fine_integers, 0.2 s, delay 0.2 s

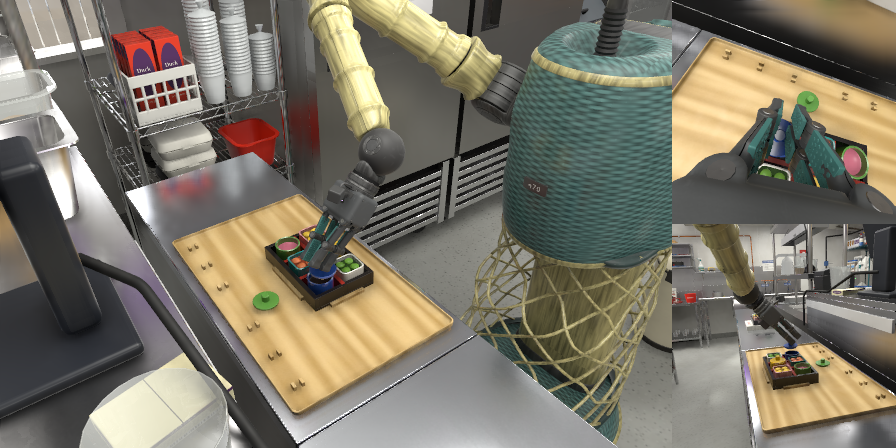R 715 -93 109, 66 1 -75, 2 -100 0, 15. Base. Camera 1124 587 739, -45 -68 -57, -82 57 -4
71530,-9294,10920,-29307,-259,-11140,1464,0,0,0

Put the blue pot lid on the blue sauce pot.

71761,-10502,10473,-29444,300,-11194,0,-8,1,-1
